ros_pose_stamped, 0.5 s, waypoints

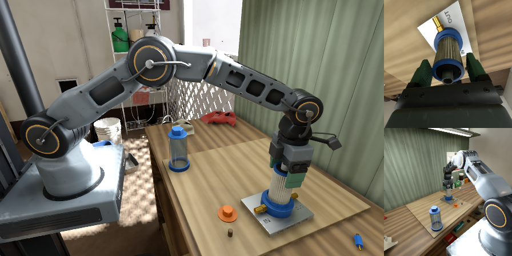R 629 -158 154, 1 1 -100, -11 -99 -1, 72. Base. Camera 293 -525 497, 20 88 -43, 97 -22 -1
pose: {position: {x: 0.6293, y: -0.1583, z: 0.1541}, orientation: {x: -0.998, y: 0.056, z: -0.003, w: 0.005}}
gripper: {position: 0.0725}
base: {forward: 0.0000, left: 0.0000, turn_left: 0.000}

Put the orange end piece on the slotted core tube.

pose: {position: {x: 0.5910, y: -0.1516, z: 0.1671}, orientation: {x: -0.998, y: 0.067, z: -0.004, w: 0.005}}
gripper: {position: 0.0645}
base: {forward: 0.0002, left: 0.0000, turn_left: 0.000}
